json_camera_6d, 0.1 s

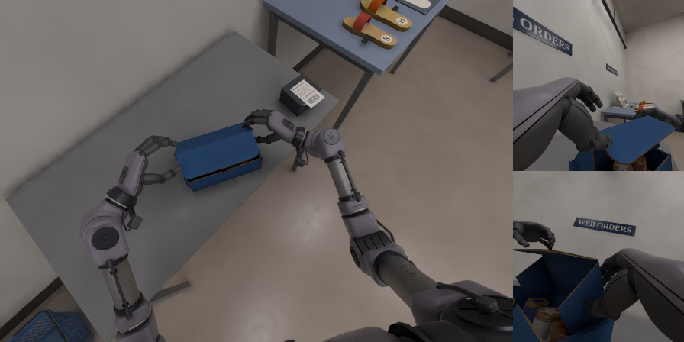R -19 -124 699, -87 8 49, -41 -67 -62, 39, tips 15 20 124, 23 76 126, 5 72 126, -13 68 122, -33 69 110. L -214 -36 572, 67 -32 67, 10 93 34, 52, tips 15 -13 124, 24 -80 125, 5 -81 125, -14 -80 122, -35 -81 110. Base. Camera 758, 0 -36 -93
{"right": {"position": [-0.019, -0.124, 0.699], "rotation": [-0.282, 0.735, -0.617, -0.406, -0.674, -0.617], "gripper": 0.039, "thumb": [0.015, 0.020, 0.124], "index": [0.023, 0.076, 0.126], "middle": [0.005, 0.072, 0.126], "ring": [-0.013, 0.068, 0.122], "little": [-0.033, 0.069, 0.110]}, "left": {"position": [-0.214, -0.036, 0.572], "rotation": [0.734, 0.162, -0.659, 0.103, 0.933, 0.345], "gripper": 0.052, "thumb": [0.015, -0.013, 0.124], "index": [0.024, -0.080, 0.125], "middle": [0.005, -0.081, 0.125], "ring": [-0.014, -0.080, 0.122], "little": [-0.035, -0.081, 0.110]}, "base": [0.000, 0.000, 0.000]}

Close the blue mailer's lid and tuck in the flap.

{"right": {"position": [-0.019, -0.124, 0.699], "rotation": [-0.283, 0.735, -0.616, -0.406, -0.674, -0.617], "gripper": 0.038, "thumb": [0.015, 0.021, 0.124], "index": [0.023, 0.074, 0.125], "middle": [0.005, 0.072, 0.125], "ring": [-0.013, 0.068, 0.122], "little": [-0.033, 0.070, 0.110]}, "left": {"position": [-0.182, -0.043, 0.583], "rotation": [0.725, 0.133, -0.676, 0.118, 0.943, 0.312], "gripper": 0.056, "thumb": [0.015, -0.011, 0.124], "index": [0.024, -0.082, 0.125], "middle": [0.005, -0.082, 0.125], "ring": [-0.014, -0.082, 0.122], "little": [-0.035, -0.083, 0.110]}, "base": [0.000, 0.000, 0.000]}
